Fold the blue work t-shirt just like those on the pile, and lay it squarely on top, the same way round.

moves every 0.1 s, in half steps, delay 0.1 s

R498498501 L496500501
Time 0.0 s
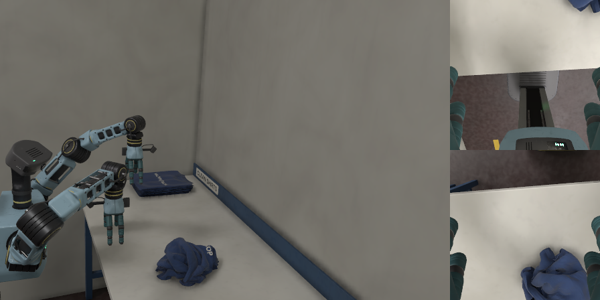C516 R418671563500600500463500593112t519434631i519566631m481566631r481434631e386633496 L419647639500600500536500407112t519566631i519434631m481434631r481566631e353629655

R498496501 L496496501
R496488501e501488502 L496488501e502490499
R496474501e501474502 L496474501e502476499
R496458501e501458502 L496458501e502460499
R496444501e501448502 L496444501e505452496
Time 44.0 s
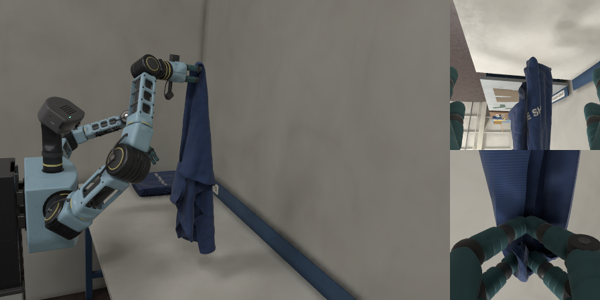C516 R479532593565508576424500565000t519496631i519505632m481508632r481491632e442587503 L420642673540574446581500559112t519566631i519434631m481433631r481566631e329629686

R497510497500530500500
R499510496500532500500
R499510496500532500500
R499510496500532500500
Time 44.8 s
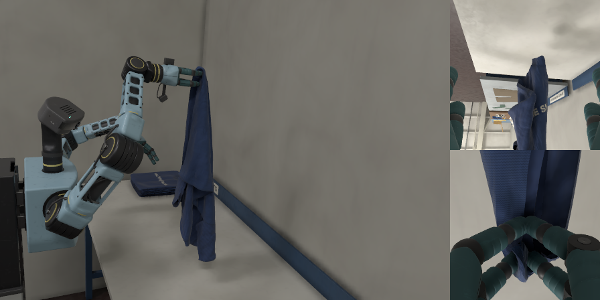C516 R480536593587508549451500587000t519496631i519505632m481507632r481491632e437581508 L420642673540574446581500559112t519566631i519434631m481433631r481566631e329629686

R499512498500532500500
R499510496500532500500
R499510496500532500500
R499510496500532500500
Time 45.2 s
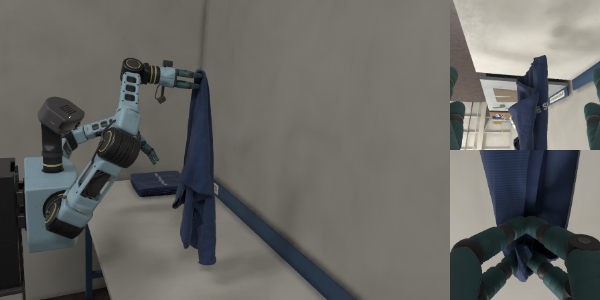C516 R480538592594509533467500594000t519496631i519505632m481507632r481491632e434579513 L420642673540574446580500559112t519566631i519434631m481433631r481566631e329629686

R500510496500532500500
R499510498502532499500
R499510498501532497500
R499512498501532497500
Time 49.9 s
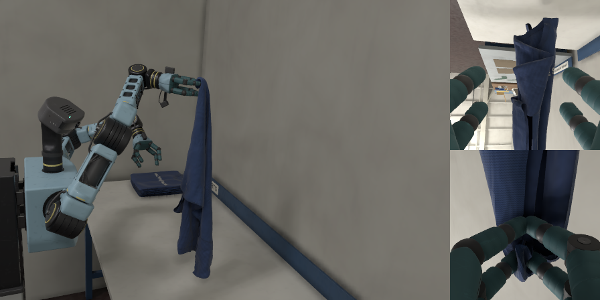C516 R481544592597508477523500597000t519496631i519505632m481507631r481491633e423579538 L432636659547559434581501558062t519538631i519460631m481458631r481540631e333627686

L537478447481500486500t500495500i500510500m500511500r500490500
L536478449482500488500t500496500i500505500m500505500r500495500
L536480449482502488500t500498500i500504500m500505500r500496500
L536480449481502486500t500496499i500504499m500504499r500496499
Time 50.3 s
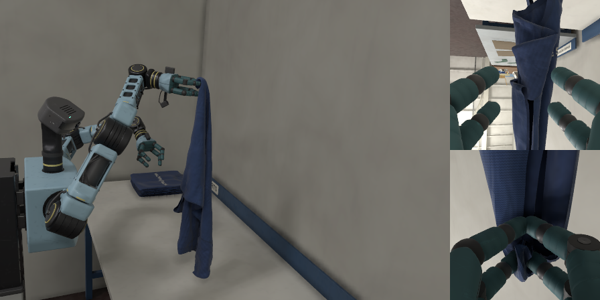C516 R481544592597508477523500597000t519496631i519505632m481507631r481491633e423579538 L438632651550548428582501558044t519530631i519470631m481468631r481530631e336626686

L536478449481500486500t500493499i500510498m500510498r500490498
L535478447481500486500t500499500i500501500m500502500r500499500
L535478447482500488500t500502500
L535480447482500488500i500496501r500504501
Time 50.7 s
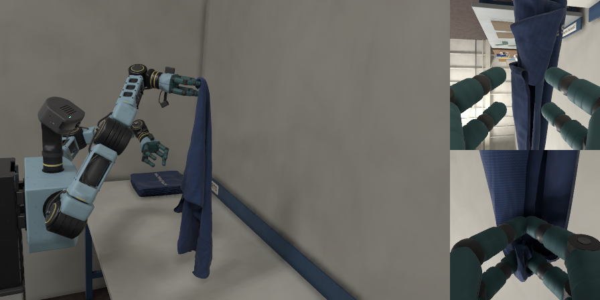C516 R481544592597508477523500597000t519496631i519505632m481507631r481491633e423579538 L444629643553537424582501557034t519525631i519475630m481474631r481525630e340626687

L537480447482500488500t500502500
L538480449481500486500
L538478449481500486500
L536478449481500486500e538496498
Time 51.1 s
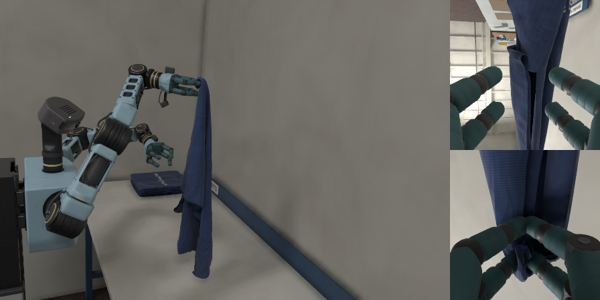C516 R481544592597508477523500597000t519496631i519505632m481507631r481491633e423579538 L450625635554526420583501556040t519528631i519473631m481472631r481528631e345626687

L536478449482500488500
L535478447482500488500
L537480447482500488500
L537480447482500488500
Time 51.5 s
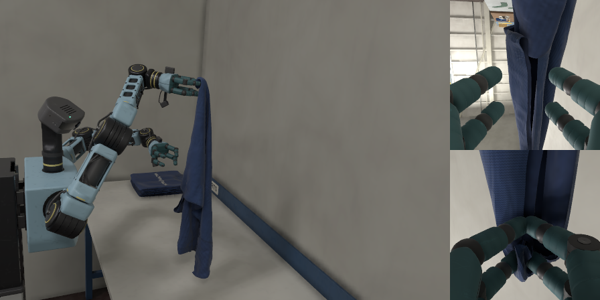C516 R481544592597508477523500597000t519496631i519505632m481507631r481491633e423579538 L457622627555514418583501556040t519528631i519472631m481472631r481528631e351625687

L537480447482502488500
L534480450484502487500
L524486463487500490500
hold
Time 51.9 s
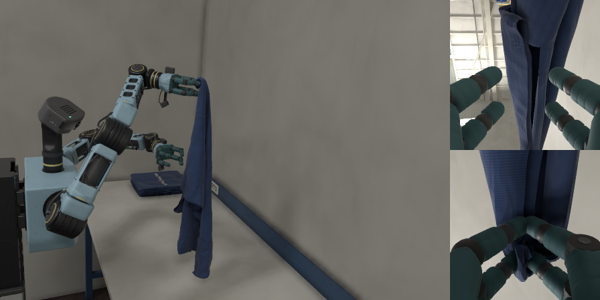C516 R482545592597508477523500597000t519496631i519505632m481507631r481491633e423579538 L463618619555503416584500555040t519528631i519472631m481472631r481528631e359627686

hold
hold
hold
hold
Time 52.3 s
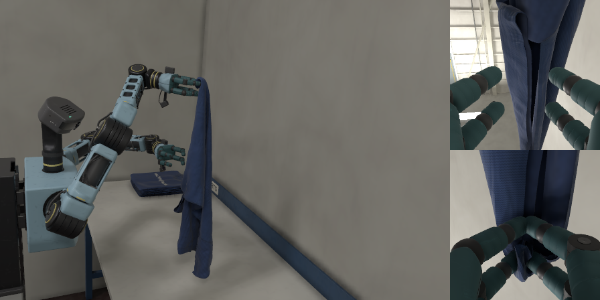C516 R481544592597508477523500597000t519496631i519505632m481507631r481491633e423579538 L464618618555500417583500555040t519528631i519472631m481472631r481528631e361628686

hold
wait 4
L503498486t500496500i500505500m500505500r500495500
L506498478
L510496470t500496500i500505500m500505500r500495500
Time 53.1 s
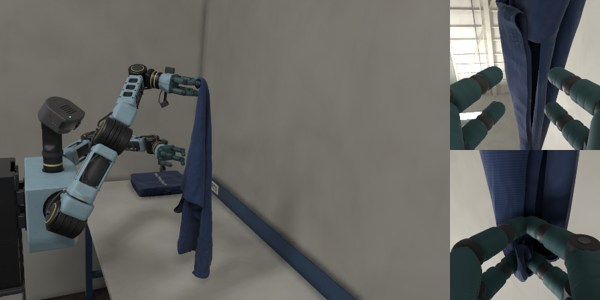C516 R481544592597508477523500597000t519496631i519505632m481507631r481491633e423579538 L464618617555500417583500555036t519526631i519474631m481474631r481526631e361628686

L511496468t500496500i500504500m500504500r500496500
L513496467t500495499i500509498m500509498r500491498
L511496468t500498500i500501500m500501500r500499500
L511496468t500495499i500509498m500509498r500491498
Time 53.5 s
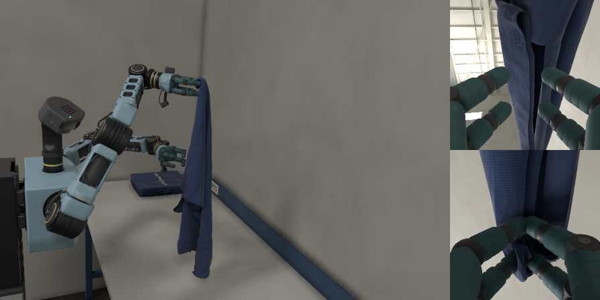C516 R481544592597508477523500597000t519496631i519505632m481507631r481491633e423579538 L466617612555500417583500555024t519521630i519481630m481481631r481519630e364628685

L511496468t500500501i500497501m500497501r500503501
L511496468
L512496470t500502501
L512496470
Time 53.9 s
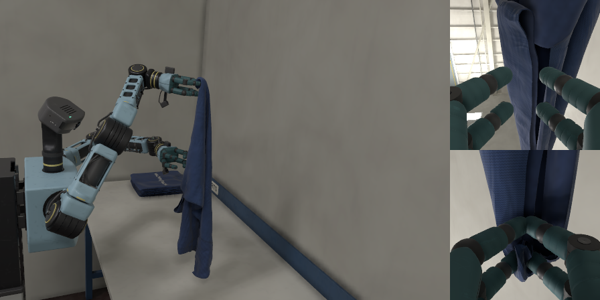C516 R481544592597508477523500597000t519496631i519505632m481507631r481491633e423579538 L468617608555500417583500555024t519520631i519481631m481480631r481520631e367627683

L512496470m500499500
L512496471
L511498472
L509498475
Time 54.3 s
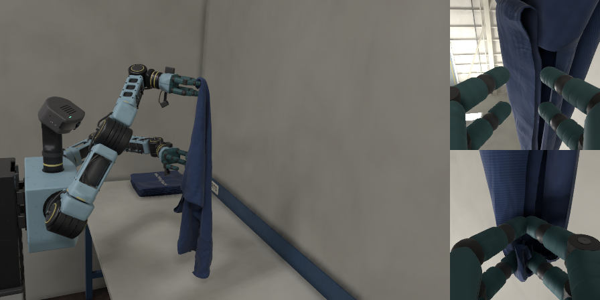C516 R481544592597508477523500597000t519496631i519505632m481507631r481491633e423579538 L470616604555500417583500555026t519521631i519479631m481479631r481521631e371626682

L510498477
L508498477
L508500477
L508500477
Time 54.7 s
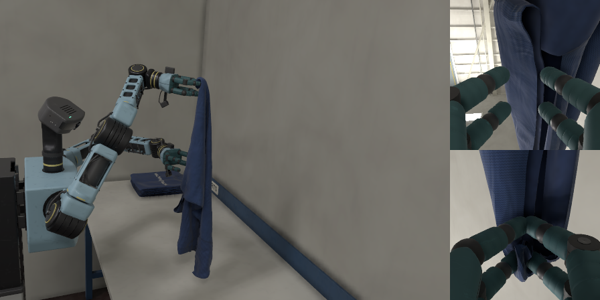C516 R481544592597508477523500597000t519496631i519505632m481507631r481491633e423579538 L472616600555500417583500555026t519521631i519479631m481479631r481521631e374626681

L511500479
L510498477
L510498477
L508498477
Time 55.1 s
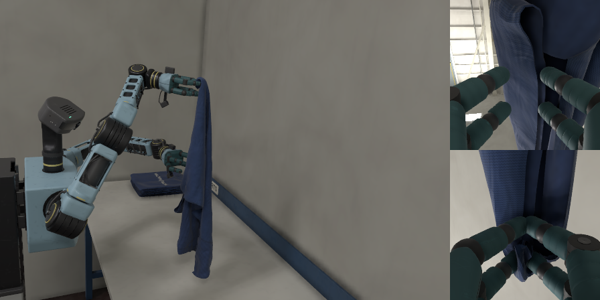C516 R481544592597508477523500597000t519496631i519505632m481507631r481491633e423579538 L474616597555500417583500555026t519521631i519479631m481479631r481521631e377625679

L509500479
L507500484
hold
L500498494
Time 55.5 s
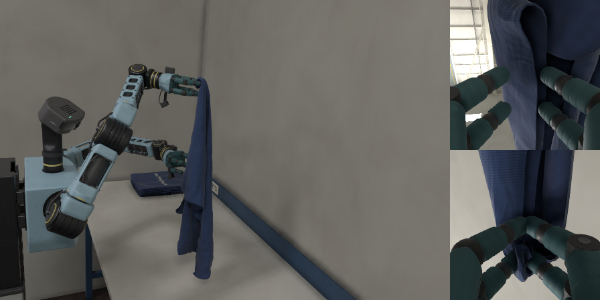C516 R482544592597508477523500597000t519496631i519505632m481507631r481491633e423579538 L476616594555500417583500555026t519521631i519479631m481479631r481521631e379625678

hold
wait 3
L497498499
hold
hold
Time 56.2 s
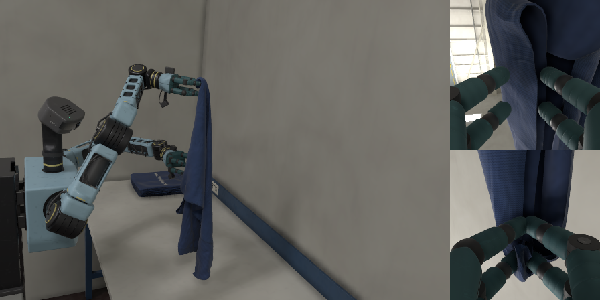C516 R482544592597508477523500597000t519496631i519505632m481507631r481491633e423579538 L476616594555500417583500555026t519521631i519479631m481479631r481521631e379625678

hold
hold
hold
hold
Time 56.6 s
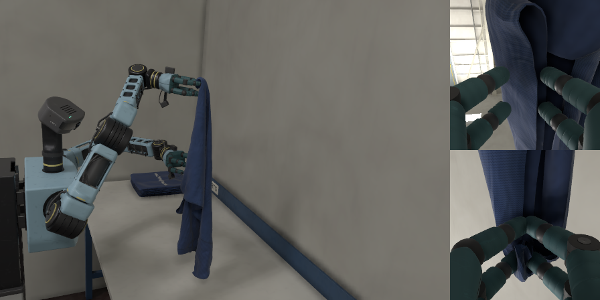C516 R481544592597508477523500597000t519496631i519505632m481507631r481491633e423579538 L476616594555500417583500555026t519521631i519479631m481479631r481521631e379625678

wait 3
L499500496500496500500
L499500496500490500500
L499500496500486500500
L498498494500484500500
L500498496500484500500
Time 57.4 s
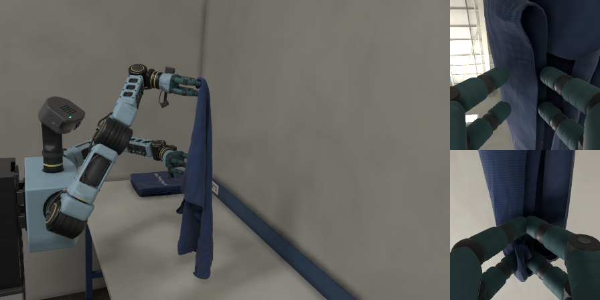C516 R482545592597508477523500597000t519496631i519505632m481507631r481491633e423579538 L476616594559500419581500559026t519521631i519479631m481479631r481521631e378624678

L500498496500484500500
L502498495502482499500
L502498493502482499500
L502498493502482499500
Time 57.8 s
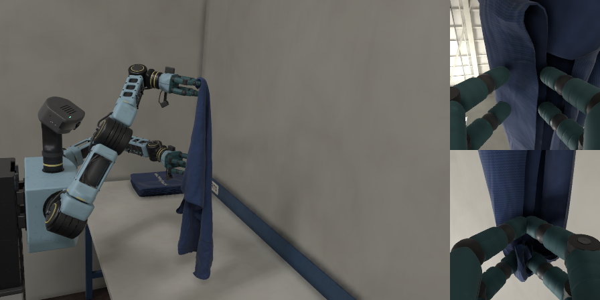C516 R481544592597508477523500597000t519496631i519505632m481507631r481491633e423579538 L477616594566500425575500566026t519521631i519479631m481479631r481521631e377622678

L500500494500484500500
L500500494500484500500
L500498496500484500500
L500498496500488500500
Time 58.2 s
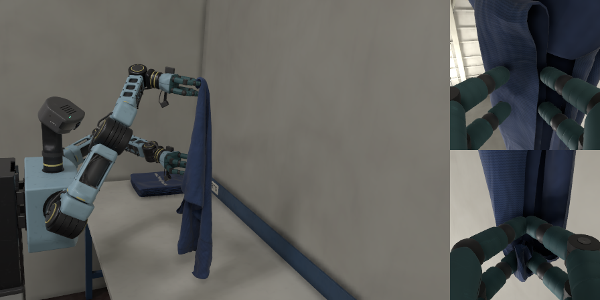C516 R481544592597508477523500597000t519496631i519505632m481507631r481491633e423579538 L477616594573500431569500573026t519521631i519479631m481479631r481521631e376619678

hold
hold
hold
hold
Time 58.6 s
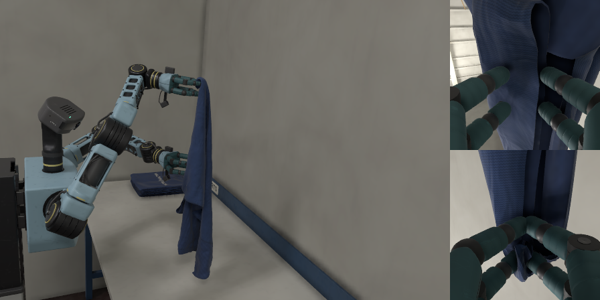C516 R482544592597508477523500597000t519496631i519505632m481507631r481491633e423579538 L478616593576500435565500576026t519521631i519479631m481479631r481521631e376616677

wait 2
L494500502500504500500t500506500i500495500m500495500r500505500
L491500510500510500500t500509500i500491500m500491500r500509500
L487500516500514500500t500508500
L486498519500516500500
L486498519500516500500
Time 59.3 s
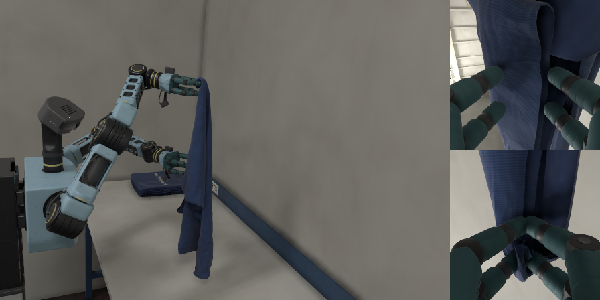C516 R482544592597508477523500597000t519496631i519505632m481507631r481491633e423579538 L477616595574500432568500574040t519528631i519472631m481472631r481528631e375618678

L486498519500516500500
L486498519500516500500
L488500518502516499500
L491500516502518499500
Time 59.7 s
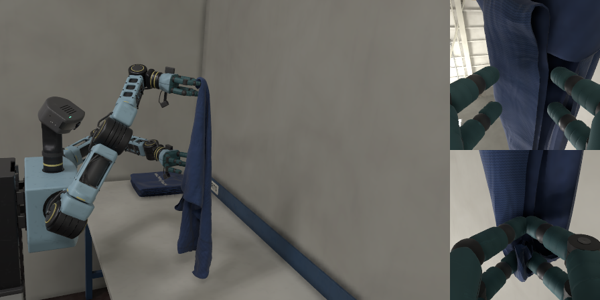C516 R481544592597508477523500597000t519496631i519505632m481507631r481491633e423579538 L474616598567500426574500567044t519530631i519470631m481470631r481530631e373622680

L495500515500522500500
L497498514500524500500
L500498515500526500500
L500498515500526500500
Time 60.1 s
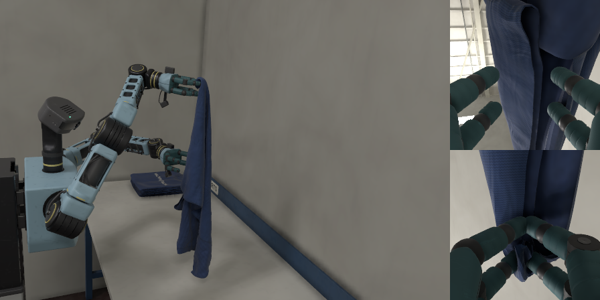C516 R481544592597508477523500597000t519496631i519505632m481507631r481491633e423579538 L473616601559500419581500559044t519530631i519470631m481470631r481530631e374625681

L500498515500524500500
L499500513500524500500
L499498513500524500500
L500500515500526500500
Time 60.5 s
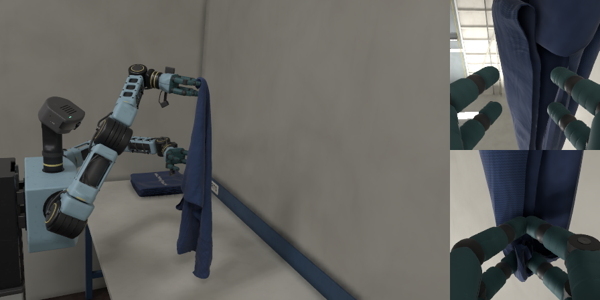C516 R481544592597508477523500597000t519496631i519505632m481507631r481491633e423579538 L473616604547500412588500547044t519530631i519470631m481470631r481530631e377627680

L500498515500526500500e531500481
L501498514500526500500
L501498513500524500500
L499498513500524500500
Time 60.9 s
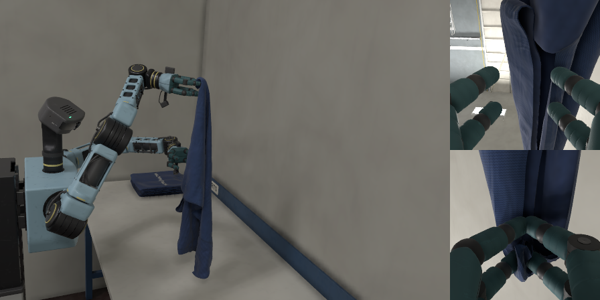C516 R482545592597508477523500597000t519496631i519505632m481507631r481491633e423579538 L473617606534500406594500534044t519530631i519470631m481470631r481530631e381628677

L499500513500524500500
hold
L499498503
hold
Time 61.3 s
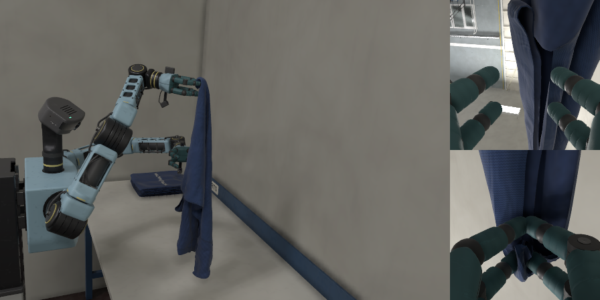C516 R481544592597508477523500597000t519496631i519505632m481507631r481491633e423579539 L473617609521500402598501521044t519530631i519470631m481470631r481530631e386628674

hold
hold
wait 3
L497498488
L498498479
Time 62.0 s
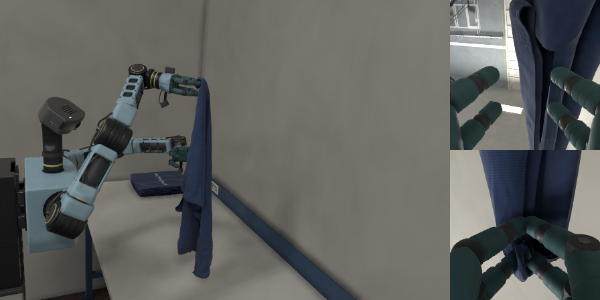C516 R482544592597508477523500597000t519496631i519505632m481507631r481491633e423579539 L473616609520500402598501520044t519530631i519470631m481470631r481530631e387628673

L499498470
L500498468
L499496466
L500496468
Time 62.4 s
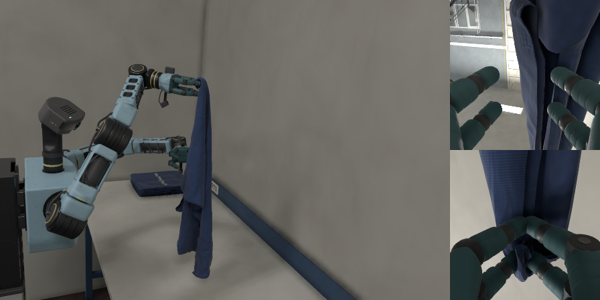C516 R481544592597508477523500597000t519496631i519505632m481507631r481491633e423579539 L473616606520500402598500520044t519530631i519470631m481470631r481530631e387628673

L500496468
L498498468
L499498470
L498498473
